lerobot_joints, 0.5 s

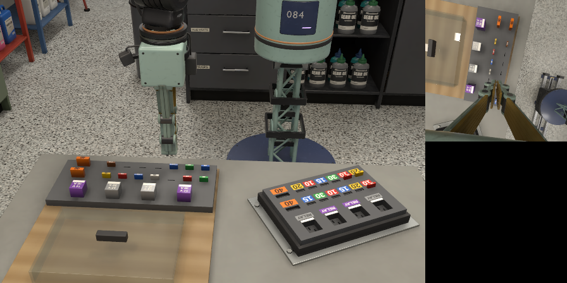R joints 22 60 79 -1 40 -113, 894 -346 103, 0 -1 -100, -100 -4 0, 4. Torso joints 285. Base. Camera 1729 -199 659, -84 -5 -55, -6 100 0
{"j1.pos": 21.6, "j2.pos": 60.1, "j3.pos": 79.0, "j4.pos": -0.8, "j5.pos": 40.4, "j6.pos": -113.5, "grip.pos": 2, "t1.pos": 284.7, "forward.pos": 0.0, "left.pos": 0.0, "turn_left.pos": 0.0}

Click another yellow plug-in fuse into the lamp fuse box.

{"j1.pos": 14.4, "j2.pos": 58.4, "j3.pos": 82.3, "j4.pos": 0.2, "j5.pos": 39.4, "j6.pos": -114.4, "grip.pos": 0, "t1.pos": 284.7, "forward.pos": 0.0, "left.pos": 0.0, "turn_left.pos": 0.0}
